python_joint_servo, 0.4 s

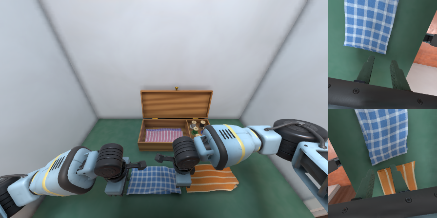R joints 96 26 -100 121 73 -84 8, 336 -65 96, 2 0 -100, 100 -1 2, 34. L joints 61 41 -66 132 59 -105 -11, 313 157 87, 0 0 -100, -100 1 0, 34. Torso joints 475. Base. Head 0 38. Camera 152 0 608, 79 0 -62, 0 -100 0
right.servo_j([1.670, 0.449, -1.737, 2.116, 1.265, -1.458, 0.137])
right.gripper.move(0.034)
left.servo_j([1.067, 0.709, -1.144, 2.303, 1.029, -1.836, -0.189])
left.gripper.move(0.034)
torso.move(0.475)
base.move(0.000, 0.000, 0.000)
head.move(-0.002, 0.663)

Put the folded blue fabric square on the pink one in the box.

right.servo_j([1.638, 0.446, -1.755, 2.146, 1.247, -1.454, 0.174])
left.servo_j([1.066, 0.709, -1.145, 2.302, 1.028, -1.835, -0.190])
base.move(0.000, 0.000, -0.001)
head.move(-0.004, 0.663)
